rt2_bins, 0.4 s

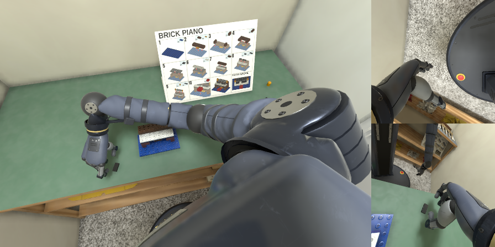R 425 2 850, 0 0 -100, -60 80 0, 26, tips 16 18 107, 16 76 108, 6 44 74, -10 40 66, -22 39 60. L 32 271 460, -72 -21 -66, -53 -44 72, 96, tips 15 12 123, 21 -106 124, 4 -106 125, -13 -107 122, -28 -104 102. Base. Head -43 58. Camera 100 -47 1436, 38 -36 -85, -69 -73 0

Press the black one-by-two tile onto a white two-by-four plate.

0 128 128 115 127 129 133 184 128 128 128 128 128 128 128 128 128 128 128 128 128 128 128 128 128 128 128 128 128 0 128 128 128 128 128 128 128 128 128 128 128 128 128 128 128 128 128 128 128 128
